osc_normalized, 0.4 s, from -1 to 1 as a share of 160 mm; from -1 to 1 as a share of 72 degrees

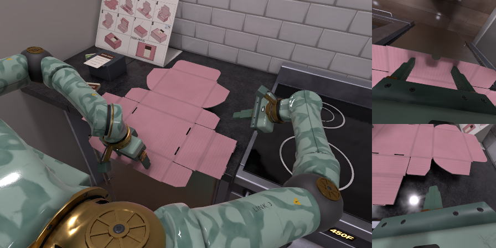R 624 -264 56, 20 78 -59, 88 13 46, 0. L 368 -21 -6, 27 -1 -96, 6 100 1, 91. Base. Camera 33 -332 548, 67 29 -68, 42 -91 3

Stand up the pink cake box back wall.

[0.131, 0.364, -0.198, 0.088, 0.002, -0.004, 1.00, 0.001, 0.003, -0.006, 0.000, 0.000, 0.000, -0.65, 0.000, 0.000, 0.000]
